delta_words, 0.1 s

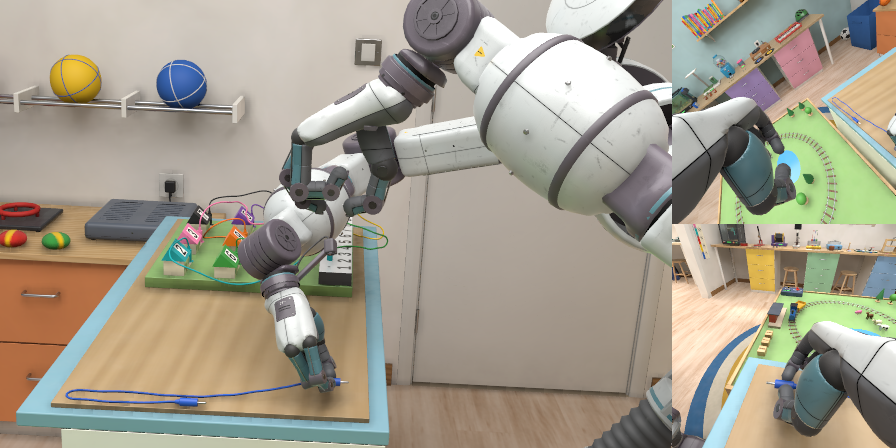R 20 654 1290, 48 88 -5, -12 0 -99, 0, tips 24 43 133, 27 70 136, 9 55 81. L 11 282 987, 0 100 0, 100 0 -9, 7, tips 24 -38 133, 26 -78 135, 8 -54 93. Base. Camera 688, 1 28 96, 100 -5 0

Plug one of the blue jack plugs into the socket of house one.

R left 7 up 20 away 38 cw 3 tipleft 2t500503499i500497499m500500500 L right 0 open 1t500500500i500500500m500500500
